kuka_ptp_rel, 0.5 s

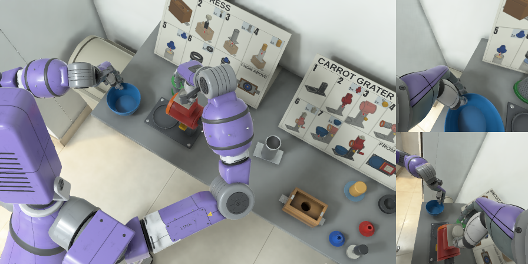R joints 105 39 -47 91 96 -96 0, 496 -121 289, -16 4 -99, 56 83 -5, 43, tips 15 18 125, 24 75 125, 6 75 125, -10 40 66. L joints 74 48 -55 121 45 -94 113, 490 145 62, 7 -46 -89, -68 -67 29, 0, tips 15 -39 124, 23 -51 125, 5 -51 125, -10 -41 62. Torso joints 468. Base. Camera 85 -427 1369, 29 19 -94, 52 -85 -1

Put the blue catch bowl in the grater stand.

R: PTP_REL {A1 8.93, A2 -4.50, A3 0.67, A4 -9.32, A5 1.45, A6 -6.07, A7 -0.50}
R: GRIP(42.5)
L: PTP_REL {A1 9.31, A2 -13.31, A3 -2.39, A4 -9.54, A5 3.06, A6 -1.48, A7 -5.90}
L: SET_ring({ring_x 0.0, ring_y -1.1, ring_z -4.3})
SET_torso({t1 -1.3})
